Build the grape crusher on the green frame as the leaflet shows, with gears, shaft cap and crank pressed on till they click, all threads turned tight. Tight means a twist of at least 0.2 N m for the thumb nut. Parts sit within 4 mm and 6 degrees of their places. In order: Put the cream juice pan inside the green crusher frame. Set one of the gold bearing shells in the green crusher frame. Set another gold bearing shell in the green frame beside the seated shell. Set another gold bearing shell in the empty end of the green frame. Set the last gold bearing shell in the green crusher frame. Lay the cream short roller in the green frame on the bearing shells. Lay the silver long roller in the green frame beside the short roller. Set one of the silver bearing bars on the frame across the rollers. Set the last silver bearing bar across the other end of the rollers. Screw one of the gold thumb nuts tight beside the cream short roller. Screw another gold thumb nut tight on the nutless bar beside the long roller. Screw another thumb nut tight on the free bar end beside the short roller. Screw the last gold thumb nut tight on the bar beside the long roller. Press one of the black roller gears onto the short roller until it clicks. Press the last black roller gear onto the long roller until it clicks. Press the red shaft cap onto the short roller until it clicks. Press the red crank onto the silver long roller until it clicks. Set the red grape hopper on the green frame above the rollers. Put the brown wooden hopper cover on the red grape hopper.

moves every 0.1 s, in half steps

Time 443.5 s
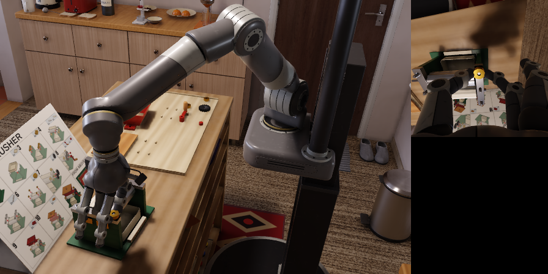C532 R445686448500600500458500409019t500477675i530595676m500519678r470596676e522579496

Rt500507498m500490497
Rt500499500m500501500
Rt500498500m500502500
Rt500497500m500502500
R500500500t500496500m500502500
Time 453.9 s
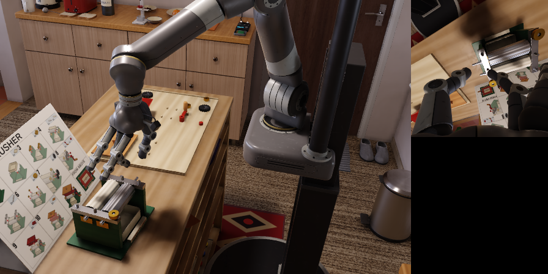C532 R454671492500600500432500426035t500469676i530625657m500528678r470625657e538558521

R525502603500512500500
R524502605501514498500e525484536
R522502604501514498500
R523504599501514498500
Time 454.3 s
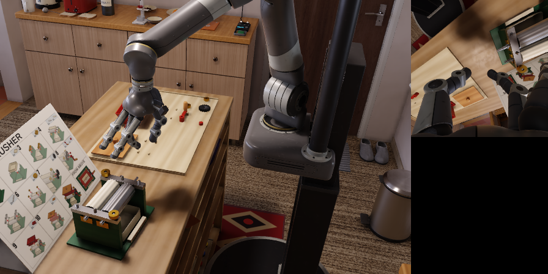C532 R459672515500600499425499434035t500469676i530625657m500528678r470625657e544554531

R522504604503514499500
R523504607503514499500
R524504605501514498500
R523506602500514500500
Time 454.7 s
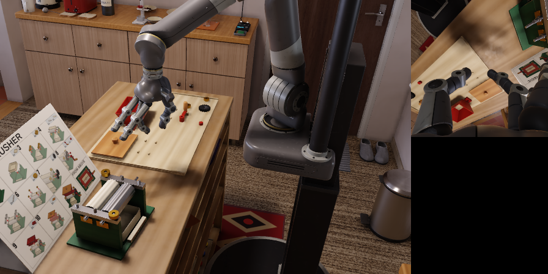C532 R463673539500600499418500442035t500469676i530625657m500528678r470625657e548552539

R521506603502516501500
R522508604503516499500
R523508602501514498500
R523508602501514498500
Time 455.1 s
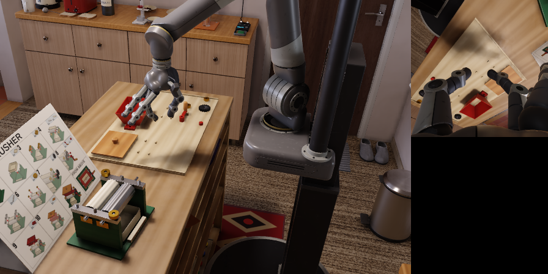C532 R468674562500600499412500452035t500469676i530625657m500528678r470625657e549551544

R522508604502516501500
R522508604502516501500e484504504
R523510602501514498500
R522512601501514498500
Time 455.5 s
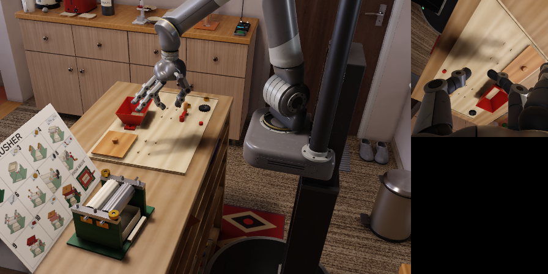C532 R473676585500600499407500462035t500469676i530625657m500528678r470625657e545552546

R522512604502514501500
R524512605502512501500
R522512604503512499500
R522514601503514499500
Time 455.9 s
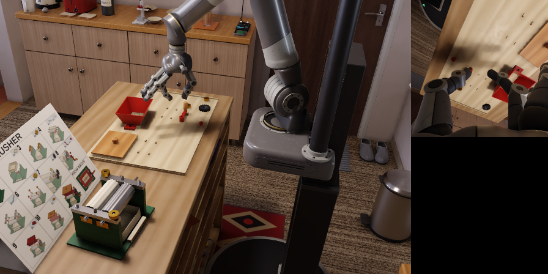C532 R478679609500600500404500472035t500469676i530625657m500528678r470625657e535555550

R523516602502514501500
R525518603500512500500e445528537
R523518602500510500500e445532542
R520522600502510501500
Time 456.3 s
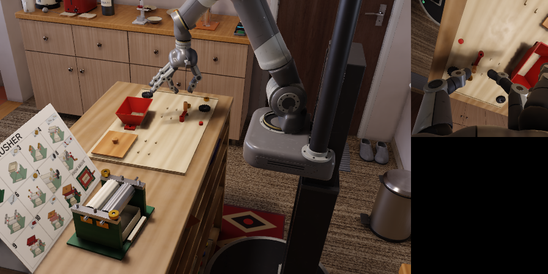C532 R482683632500600499402500481035t500469676i530625657m500528678r470625657e523562559

R523526599502510501500
R523532599502510501500
R519542590502510501500
R513566561
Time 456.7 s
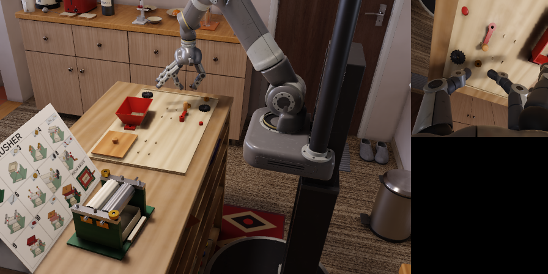C532 R486690653500600499401500489035t500469676i530625657m500528678r470625657e514571573

R506584529502502501500e463544539
R497572505
R491550492
R493524491
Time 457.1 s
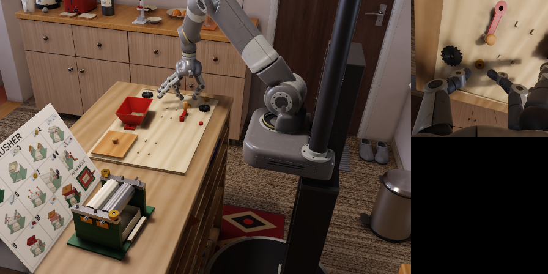C532 R486705657500600499400500490035t500469676i530625657m500528678r470625657e507579580

hold
hold
hold
R501508498501512498500
